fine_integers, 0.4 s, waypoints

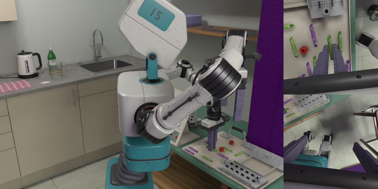R 343 -147 406, 0 0 -100, 0 -100 0, 128. L 388 171 62, 0 0 -100, -83 -55 0, 12. Base. Camera -27 -1095 821, 5 94 -34, 100 -6 -2
34251,-14732,40585,-31415,8,11,12800,38767,17061,6231,27688,-14830,45,1203,0,0,0

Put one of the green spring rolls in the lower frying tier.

34293,-14693,40550,-31414,10,8,12800,39172,19074,15526,29250,-11463,2,1172,-29,6,-3
